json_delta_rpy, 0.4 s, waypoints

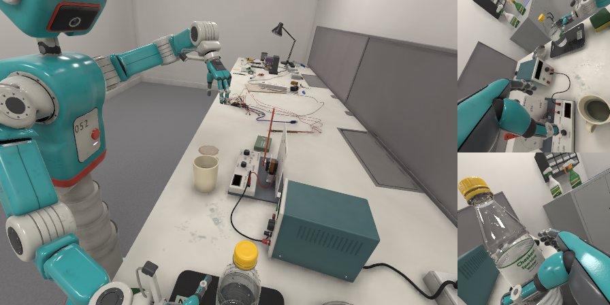R 487 -297 116, 77 64 -7, 64 -76 10, 63, tips 10 -18 76, 14 80 76, 2 79 77, -8 79 75, -19 78 60. L 391 120 299, 0 0 -100, -71 70 -1, 55, tips 10 2 82, 15 -63 83, 4 -63 83, -6 -27 43, -14 -26 39. Camera 483 -479 493, -6 85 -52, 99 12 8

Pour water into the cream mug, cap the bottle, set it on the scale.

{"right": {"position": {"x": -49.0, "y": -37.2, "z": 11.6}, "rotation": {"roll": 0.1, "pitch": -0.1, "yaw": 0.0}, "thumb": {"thumb_x": 0.0, "thumb_y": 1.0, "thumb_z": 0.0}, "index": {"index_x": -0.1, "index_y": -0.8, "index_z": 1.3}, "middle": {"middle_x": 0.0, "middle_y": -0.1, "middle_z": 0.0}, "ring": {"ring_x": 0.1, "ring_y": -0.3, "ring_z": 0.3}, "little": {"little_x": 0.6, "little_y": -0.6, "little_z": 0.6}}, "left": {"position": {"x": -0.2, "y": -0.3, "z": 0.1}, "grip": 0.86, "index": {"index_x": 0.0, "index_y": -0.1, "index_z": 0.0}, "middle": {"middle_x": 0.0, "middle_y": -0.1, "middle_z": 0.0}, "ring": {"ring_x": 0.0, "ring_y": -0.1, "ring_z": 0.1}, "little": {"little_x": 0.1, "little_y": 0.0, "little_z": 0.0}}}
